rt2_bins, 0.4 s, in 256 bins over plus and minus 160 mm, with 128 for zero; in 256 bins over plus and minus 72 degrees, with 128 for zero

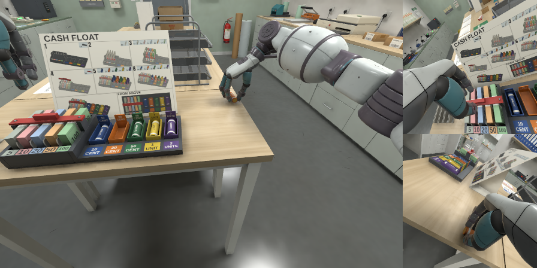R 926 -229 27, -1 4 -100, 0 100 4, 19, tips 21 38 154, 30 77 154, 6 78 154. L 705 342 222, 0 0 -100, -94 -34 0, 30, tips 21 -33 154, 30 -83 155, 6 -83 155. Base. Head -7 39. Camera 267 -10 368, 78 -9 -62, -12 -99 0

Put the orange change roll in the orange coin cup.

0 102 181 157 128 136 128 254 128 130 127 128 125 127 128 127 128 128 128 128 128 128 128 191 128 128 128 128 128 128 128 128 128 128 128 128 128 128
